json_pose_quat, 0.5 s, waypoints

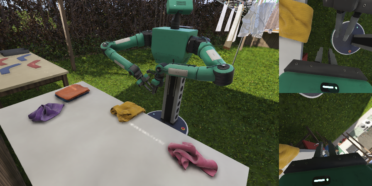R 364 13 907, -19 74 -65, -84 22 50, 19. L 408 77 920, 1 -21 -98, -100 -1 -1, 19. Base. Camera 1241 600 1461, -68 -54 -49, -64 77 3
{"right": {"position": [0.364, 0.013, 0.907], "rotation": [0.126, -0.477, 0.772, 0.401], "gripper": 0.019}, "left": {"position": [0.408, 0.077, 0.920], "rotation": [0.073, 0.706, -0.700, 0.080], "gripper": 0.019}, "base": [0.000, 0.000, 0.000]}

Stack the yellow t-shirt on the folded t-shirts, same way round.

{"right": {"position": [0.417, -0.010, 0.893], "rotation": [0.216, -0.116, 0.796, 0.554]}, "left": {"position": [0.407, 0.077, 0.920]}}
